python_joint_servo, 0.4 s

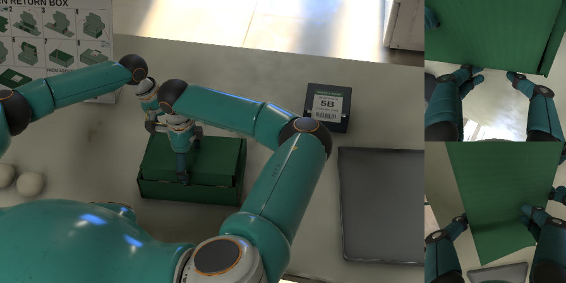R joints 89 34 -75 90 75 -83 70, 487 -23 104, 9 0 -100, 99 9 9, 86, tips 0 -50 146, 12 52 147, -12 52 147. L joints 82 32 -69 57 89 -63 -52, 614 48 62, 10 -34 -93, 1 94 -34, 39, tips 0 29 145, 12 -28 146, -12 -27 147. Torso joints 461. Base. Camera -245 -333 1061, 63 21 -75, 25 -97 -6
right.servo_j([1.549, 0.591, -1.315, 1.574, 1.317, -1.448, 1.224])
right.gripper.move(0.086)
right.move_thumb(0.000, -0.050, 0.146)
right.move_index(0.012, 0.052, 0.147)
right.move_middle(-0.012, 0.052, 0.147)
left.servo_j([1.438, 0.558, -1.206, 1.002, 1.561, -1.094, -0.899])
left.gripper.move(0.039)
left.move_thumb(0.000, 0.029, 0.145)
left.move_index(0.012, -0.028, 0.146)
left.move_middle(-0.012, -0.027, 0.147)
torso.move(0.461)
base.move(0.000, 0.000, 0.000)

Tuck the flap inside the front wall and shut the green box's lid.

right.servo_j([1.550, 0.643, -1.316, 1.749, 1.266, -1.467, 1.338])
right.gripper.move(0.063)
right.move_thumb(0.000, -0.043, 0.146)
right.move_index(0.012, 0.044, 0.147)
right.move_middle(-0.012, 0.045, 0.147)
left.servo_j([1.438, 0.561, -1.206, 1.009, 1.559, -1.094, -0.899])
left.gripper.move(0.040)
left.move_index(0.012, -0.029, 0.147)
